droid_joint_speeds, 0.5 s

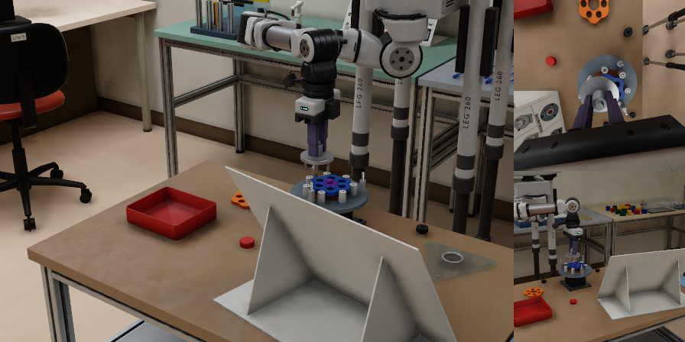R joints 57 100 -78 115 -76 96 -30, 668 16 970, 0 0 -100, -100 0 0, 23. Torso joints 598. Base. Camera 2000 778 1591, -75 -52 -40, -56 83 -1

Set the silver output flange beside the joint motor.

[0.07, -0.14, -0.20, -0.38, -0.24, -0.06, -0.50, 1.00, 0.000, 0.000, 0.000, 0.000]
